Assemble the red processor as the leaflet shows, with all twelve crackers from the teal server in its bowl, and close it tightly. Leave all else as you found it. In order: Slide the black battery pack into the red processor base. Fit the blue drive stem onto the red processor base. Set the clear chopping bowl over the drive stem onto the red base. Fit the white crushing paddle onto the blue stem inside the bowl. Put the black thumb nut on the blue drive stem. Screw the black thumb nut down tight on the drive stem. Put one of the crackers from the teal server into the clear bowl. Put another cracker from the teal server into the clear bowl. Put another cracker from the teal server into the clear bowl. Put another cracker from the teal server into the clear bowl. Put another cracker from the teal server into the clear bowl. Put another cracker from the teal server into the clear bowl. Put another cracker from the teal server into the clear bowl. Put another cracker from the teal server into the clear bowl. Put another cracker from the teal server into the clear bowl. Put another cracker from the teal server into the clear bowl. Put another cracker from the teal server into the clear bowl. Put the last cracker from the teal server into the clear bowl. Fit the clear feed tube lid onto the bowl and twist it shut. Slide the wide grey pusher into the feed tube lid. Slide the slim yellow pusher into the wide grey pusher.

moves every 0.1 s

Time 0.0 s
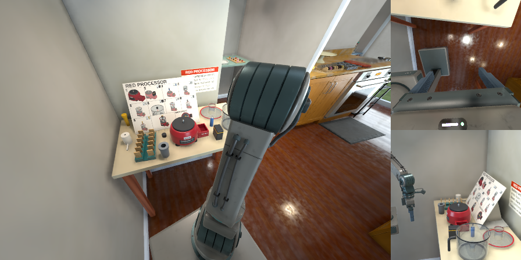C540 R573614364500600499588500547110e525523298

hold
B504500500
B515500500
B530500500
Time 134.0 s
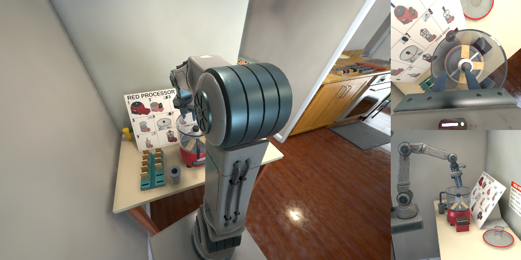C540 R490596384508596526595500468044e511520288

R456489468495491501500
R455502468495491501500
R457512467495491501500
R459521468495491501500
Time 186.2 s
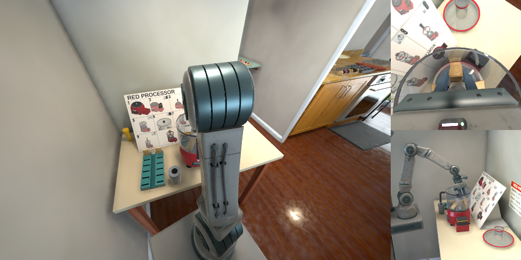C540 R508617396520591536587500451034e505522298

R500505500500500500507
hold
hold
hold
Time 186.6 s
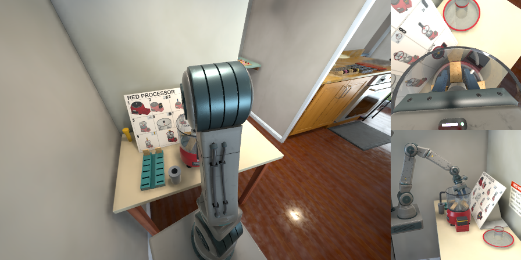C540 R508617397520591536587500451041e505522298

R499489500
R497479499
R489472497498497501500
R480470496497494502500
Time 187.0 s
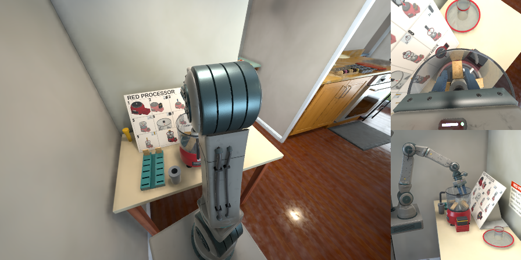C540 R505609396518592535589500454041e507522295

R468467494495491503500
R459465492494490503503
R451468490494489502500
R447475490494488502500
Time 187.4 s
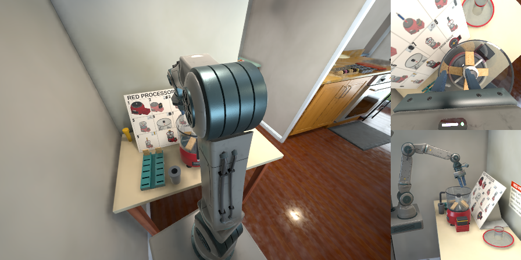C540 R488596393511595530594500467044e507521293

R445486489493488502500
R444497489493489502500
R446514489493489501500
R451528490493489501500
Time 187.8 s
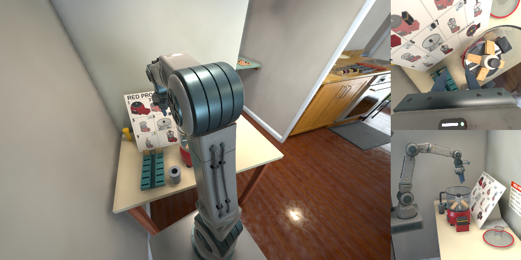C540 R465597389505598522598499482044e501523297

R459541492493489501500e476508516
R466547493494489501500
R472552494494488501500
R476553494493488501500
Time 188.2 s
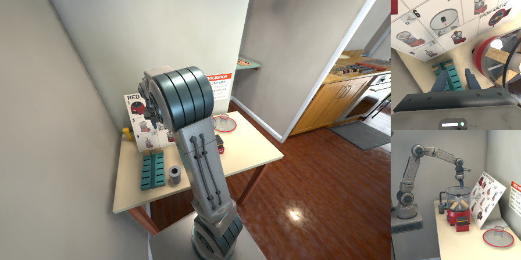C540 R452616386501599513600500499044e492526305

R480555495493489500500
R482555495494489500500
R484554496494489500500
R487550497494490500500
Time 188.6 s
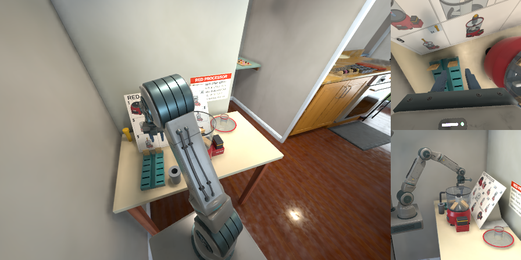C540 R444638384500600503599500514044e483533315

R490539497495493500500
R494526498497495500500
R497512498
hold
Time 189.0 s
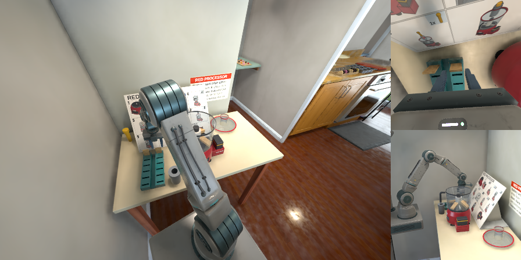C540 R442648383500600499598500520044e479538321

hold
hold
hold
R501507501
R501514502501499499500
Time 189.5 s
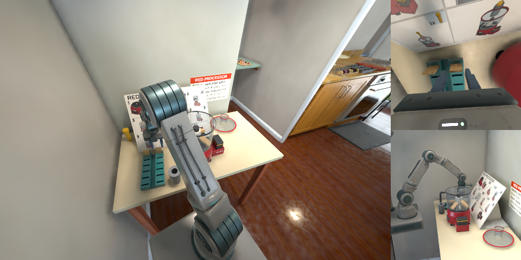C540 R442650384500600500598500520044e478538322

R501516501
R500511500
hold
R500501500
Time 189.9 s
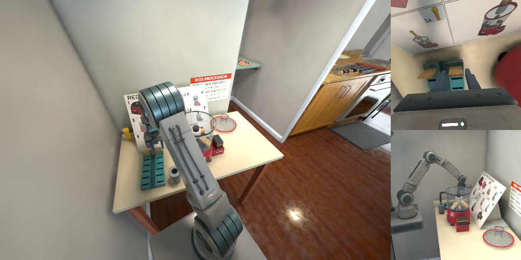C540 R442653384501600500598499521044e477540323

R500500500500500500488
hold
R500500500
hold
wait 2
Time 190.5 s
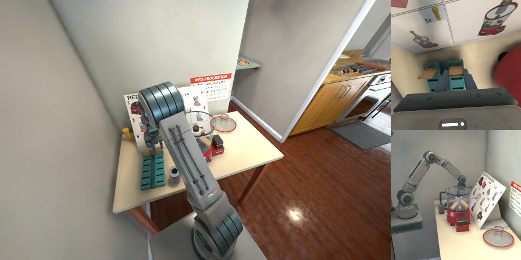C540 R442653384501600500598499521034e477540323

R500487500
R501474500
R504464499498497500500
R508461498497494499500
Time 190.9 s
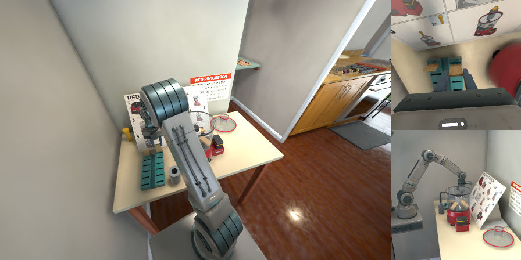C540 R443643384501600499597500524034e480537321

R510454499496491499500
R513448498495490499500
R514445498495489498500
R515445498495489498500
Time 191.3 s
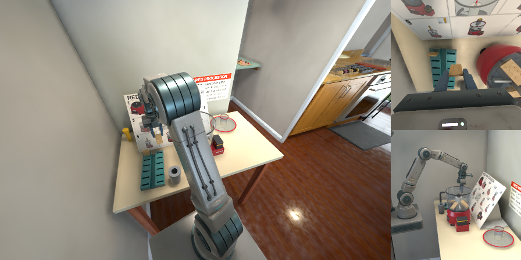C540 R448622383503600493593500537034e486532316

R515445498495489497500
R518446498495490497500
R521448498495490497500
R524449498495489497500
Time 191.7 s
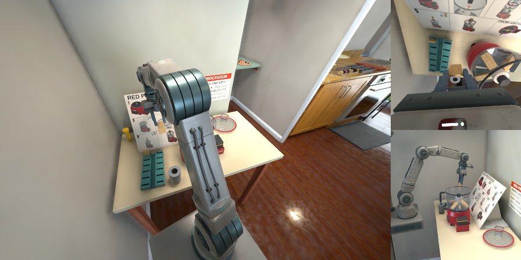C540 R456600382508599487586500551034e491529313

R529451498495489497500
R534455497495489497500
R541463497496489497500
R547473497496489496500
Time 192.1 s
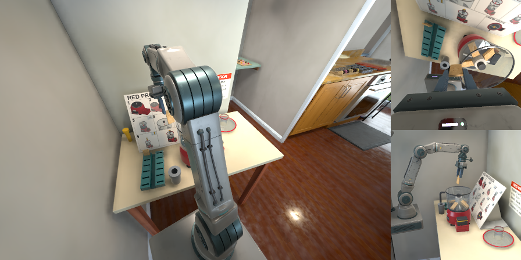C540 R471583381514597483577500564034e496527310

R553489497496490496500
R555504497496490496500
R553519497496489496500
R548529498496489495500
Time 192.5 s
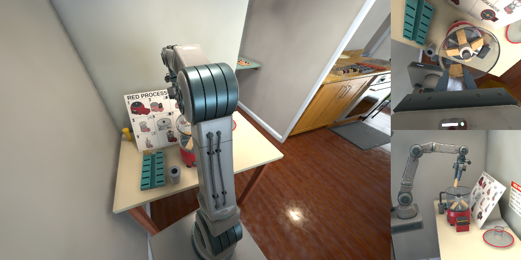C540 R492586379522595480567500575034e502525306

R542537498497489495500
R538541499497490495500
R534544498497490495500
R529545499497490496500
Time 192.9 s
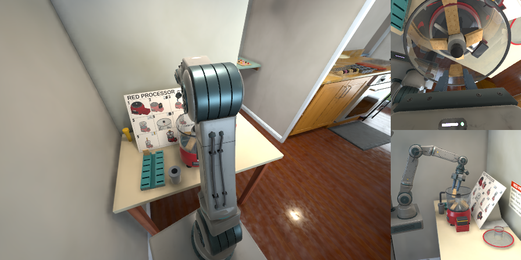C540 R507603378531593479555500583034e505525306

R522540500498492497500
R515532500499494497500
R507524500
R502519500
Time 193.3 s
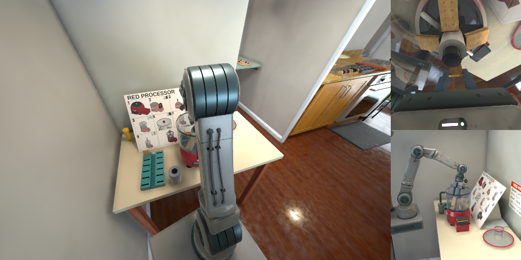C540 R513615378536591480549500587034e504526310

R500511500
R500504500500500500507
hold
hold
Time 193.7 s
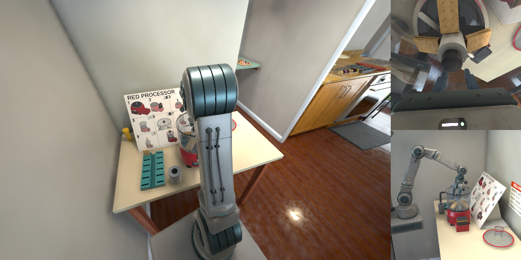C540 R513617378536591480549500587041e504526311

hold
R500490500
R498480500
R489475499501503502500
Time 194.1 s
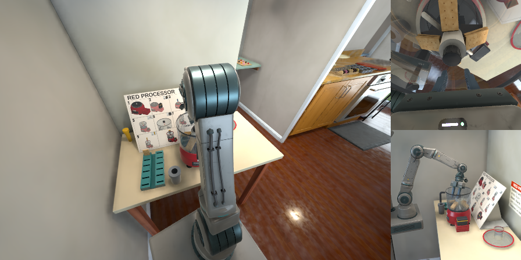C540 R512612378536591480549500587041e504526309

R478476499502506503500
R465473499502509504500
R455471499503511504500
R448473499503512505500
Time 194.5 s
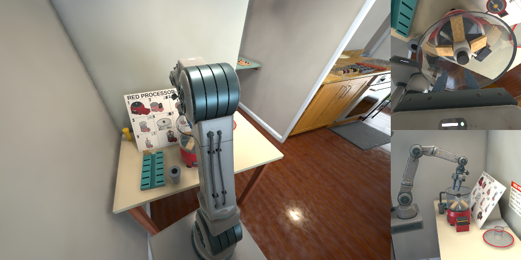C540 R497601378528594480560499580041e503525307

R444479500503512505503
R442488500504512505500
R441495500504512505500
R441504499504512505500
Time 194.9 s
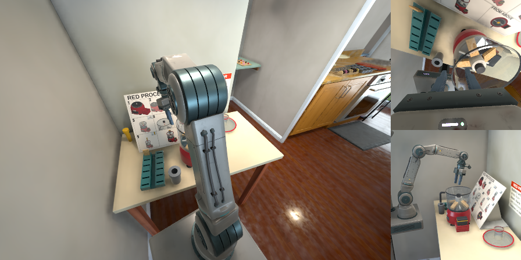C540 R473596378518597481573500568044e498526309

R442511500504512504500
R445521501505512504500
R449529501505512504500
R454536501505512504500
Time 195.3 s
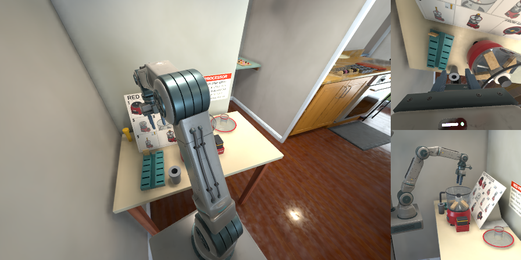C540 R451606379510598485584499555044e491530313

R458541501505513504500
R462545501505513504500
R465547501506512503500
R468549501506512503500
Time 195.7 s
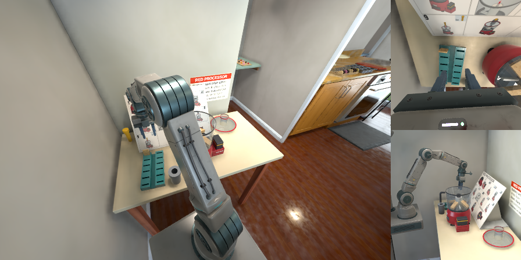C540 R436624379504600492592499539044e483534317

R471551501506512503500
R475550501506512502500
R478546502505511502500
R484534501504508502500
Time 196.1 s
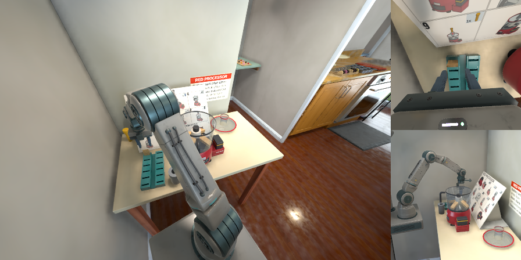C540 R426644380501600498597500524044e474540320

R490522501503505501500
R496510500
hold
hold
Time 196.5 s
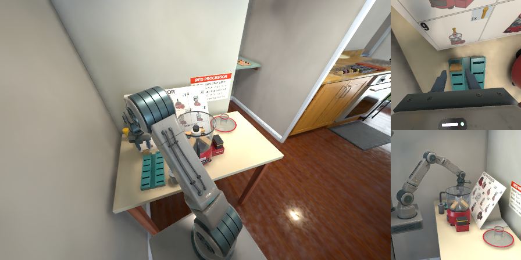C540 R424648380501600500598499521044e471542321

hold
hold
R500507501
R501514501499500501500
R501516501
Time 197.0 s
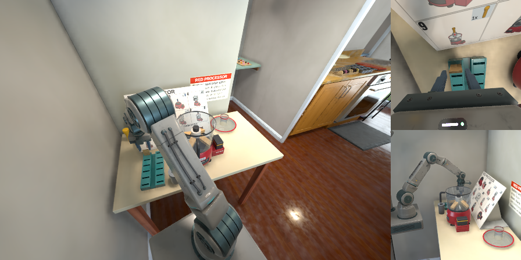C540 R424651380500600500598500521044e470543323

R500511501
hold
hold
hold
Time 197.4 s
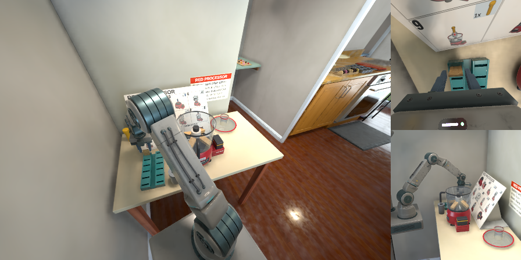C540 R424654380500600500598501521044e470545324

R501500500500500500488
hold
hold
hold
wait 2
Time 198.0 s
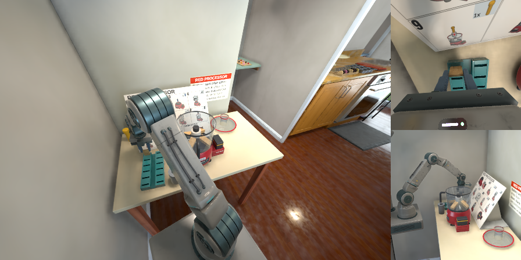C540 R424654380500600499598501521034e470544324

R500485500
R500470500501499500500
R502454499503495500500
R505448497504492501500
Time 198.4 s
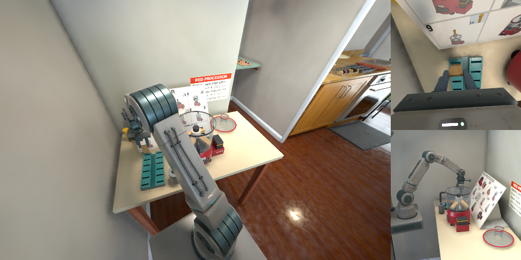C540 R425640380499600502597500525034e473540320

R510444496504490501500
R516446493505490501500
R522450490505490502500
R528454486504490502500
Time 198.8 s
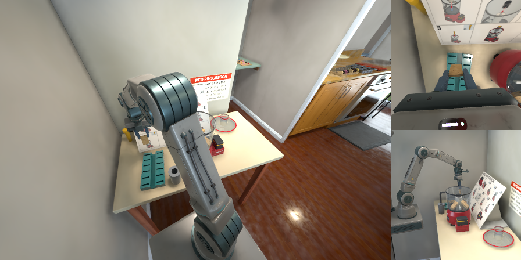C540 R432619377496600509592500539034e484530309

R534458483504490502500
R538463481504490502500
R541467482504490502500
R543468486504490502500
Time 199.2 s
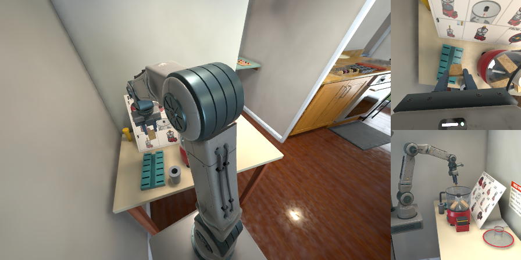C540 R447604369491599514586500552034e500522295

R544468493504490502500
R545467499504490502500
R544466508504490502500
R542467517504490503500
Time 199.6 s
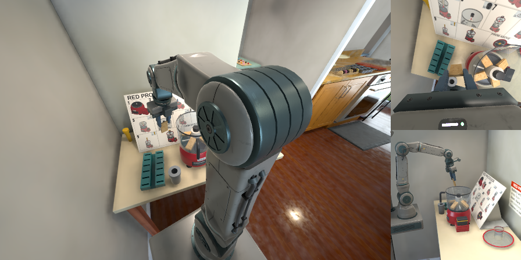C540 R465590370486597518577500563034e512520282

R538468525504490503500
R536472531504490503500
R534482535504490503500
R533497536503491503500
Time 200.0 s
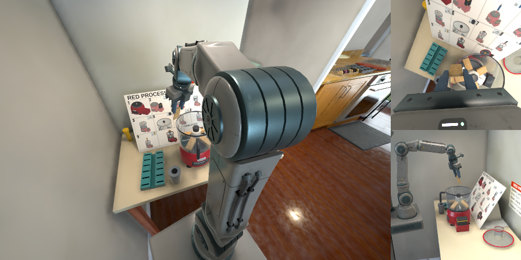C540 R480581382478595520568500574034e513520283

R528520531503491503500
R521538524503490504500
R513550515504490504500
R507554509504490504500
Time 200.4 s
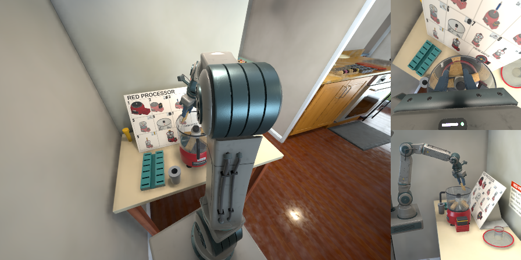C540 R488597391470593521557500582034e511521292

R502554504503491503500
R501551502502492503500
R500539501502495502500
R500526500
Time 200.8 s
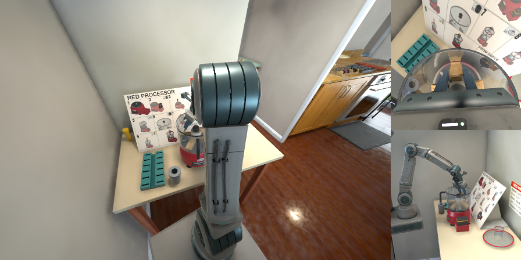C541 R488615391465591520549500587034e509522299

R500512499
R500504499500500500507
R500500500
hold
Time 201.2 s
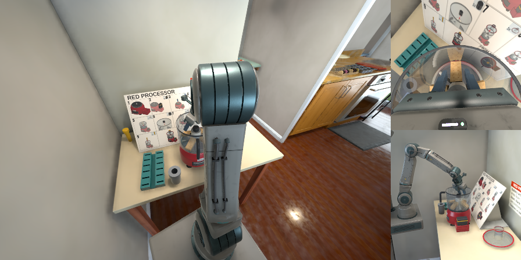C540 R488617391465591520549499587041e509523301

hold
hold
hold
R500486500500501500500
R502470501500502500500
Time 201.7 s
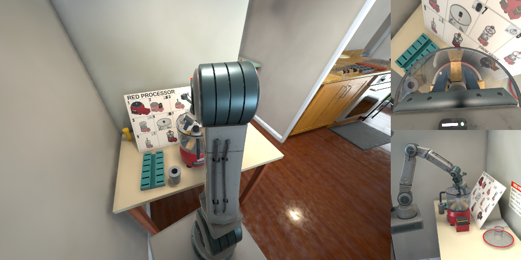C541 R488614391465591521550499587041e509523300

R509457503500506500500
R519455507499510500500
R533462512499512500500
R544473516499512499538
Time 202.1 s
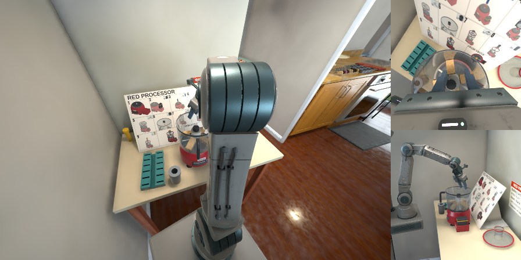C540 R498597395468592525561500579042e511521295

R551487519500513499500
R553496521500513500500
R553503522500512500500
R553506524500512500500e498508528
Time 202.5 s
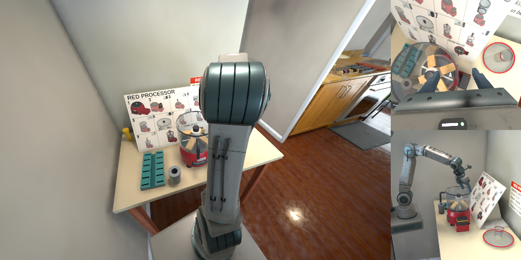C540 R519596403473592529574500568079e513523301

R550508528500512499500
R546507532499512499500
R542507538499512499500
R539508542500513500500
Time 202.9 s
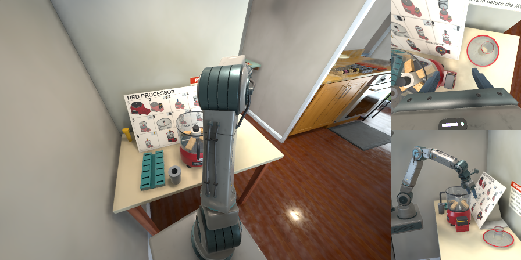C540 R538599416479592532584500554079e513528316

R532508547500513500500
R527507549500512500500
R522508552500512500500
R519510553500512500500
